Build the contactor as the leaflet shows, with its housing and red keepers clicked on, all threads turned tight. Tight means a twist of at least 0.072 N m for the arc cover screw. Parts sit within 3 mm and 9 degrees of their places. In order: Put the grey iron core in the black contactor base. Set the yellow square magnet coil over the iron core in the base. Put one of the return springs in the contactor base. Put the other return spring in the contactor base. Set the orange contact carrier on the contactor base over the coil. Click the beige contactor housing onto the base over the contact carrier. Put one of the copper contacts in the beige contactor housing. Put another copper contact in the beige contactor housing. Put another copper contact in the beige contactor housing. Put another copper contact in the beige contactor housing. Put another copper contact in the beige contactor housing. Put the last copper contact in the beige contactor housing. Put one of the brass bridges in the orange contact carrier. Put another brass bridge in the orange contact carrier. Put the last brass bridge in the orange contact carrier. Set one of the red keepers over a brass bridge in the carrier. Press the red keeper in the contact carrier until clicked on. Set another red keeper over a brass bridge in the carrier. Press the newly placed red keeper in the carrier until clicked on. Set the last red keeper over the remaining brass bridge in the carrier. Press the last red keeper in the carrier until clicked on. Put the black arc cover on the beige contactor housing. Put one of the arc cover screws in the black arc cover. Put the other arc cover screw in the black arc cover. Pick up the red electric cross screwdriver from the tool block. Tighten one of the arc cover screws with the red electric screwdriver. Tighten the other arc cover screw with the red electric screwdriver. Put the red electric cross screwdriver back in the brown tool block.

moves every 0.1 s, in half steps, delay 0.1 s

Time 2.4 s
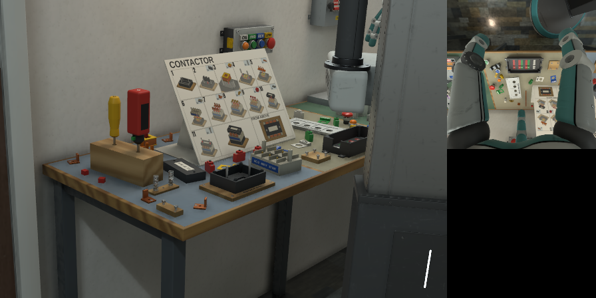C518 R625555682500600500401500514158t500410647i596469642m553573647r447573647l404469642e615440595

Ri510497492l490497492
Ri508498494l492498494
hold
Ri502499498l498499498
R498500496500516502500
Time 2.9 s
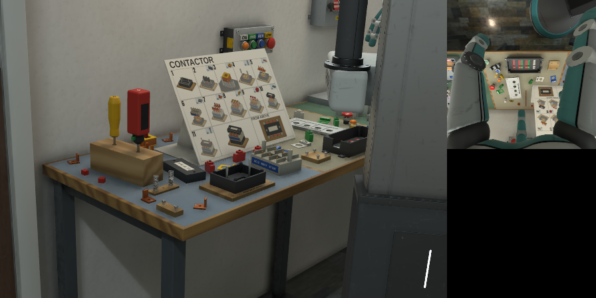C518 R625555682500600500401500514158t500410647i613464630m553573647r447573647l388464630e615440595

R491502495500536504500
R485504495501554506500
R482506496501566508500
R482506496499572508500
R482506496497572508500
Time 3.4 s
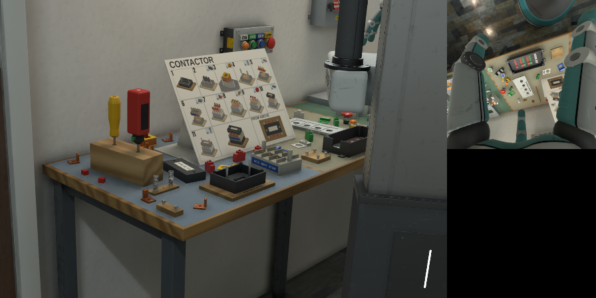C518 R622556681496600501413496549158t500410647i612464630m553573647r447573647l387463629e615440594

R481506494495572509500
R481506494495572509500
R482506496495572509500
R482506496493572509500
R482506496493572509500
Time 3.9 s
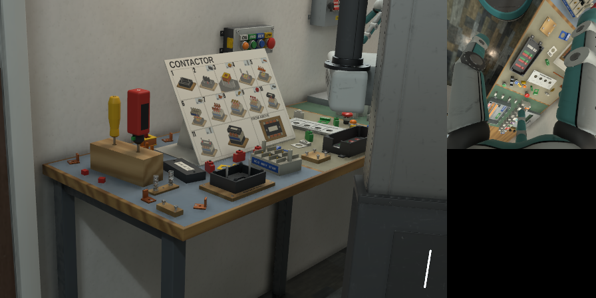C518 R616558681489599501463495593158t500410647i612464630m553573647r447573647l387463629e615440595

R482506496493572509500
R481506494491572511500
R481508494489572511500
R482508496487572509500
R482506496487572509500
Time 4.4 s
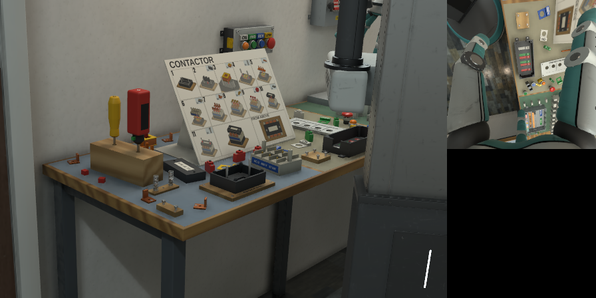C518 R611560680482598502530503595158t500410647i612464630m553573647r447573647l387463629e615440595

R480504496487570511500
R481504494487568511500
R485506493487558509500
R489504495491544507500
R494500499494526503500
